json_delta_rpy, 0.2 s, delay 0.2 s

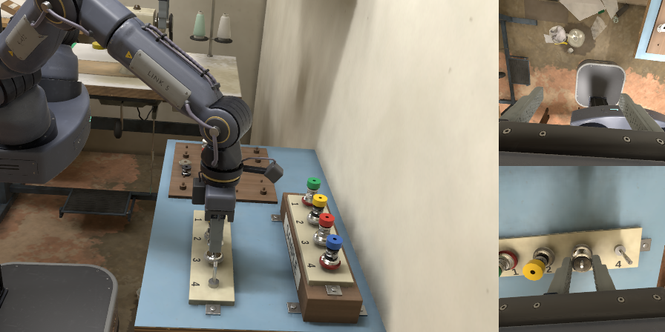R 493 -513 911, 0 0 -100, -2 -100 0, 29. L 356 206 1124, 0 0 -100, 0 -100 0, 110. Base. Camera 430 -1270 1451, 13 88 -46, 99 -9 11

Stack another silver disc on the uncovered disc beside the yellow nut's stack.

{"right": {"position": {"x": -0.2, "y": -0.1, "z": -5.3}, "grip": 0.19}}
